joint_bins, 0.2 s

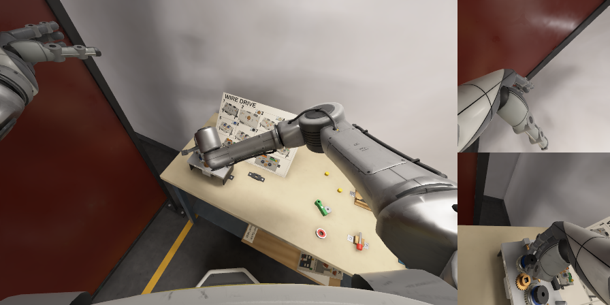R joints 70 20 -99 87 28 -58 95, 643 89 128, -1 0 -100, 96 26 0, 18, tips 16 32 134, 26 67 136, 6 66 135, -11 43 66. L joints 24 73 12 144 -147 77 -41, 551 290 635, 83 -56 -10, -56 -82 -7, 104, tips 9 10 133, 25 -112 135, 6 -113 135, -11 -113 131. Torso joints 889. Base. Camera 131 -3 781, 62 -3 -78, -5 -100 0

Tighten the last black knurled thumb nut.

122 107 142 112 139 70 176 8 128 128 128 128 128 127 128 128 128 128 128 126 129 128 127 128 128 128 128 255 128 128 128 128 128 128 128 128 128 128 128 128 128 128 128 128
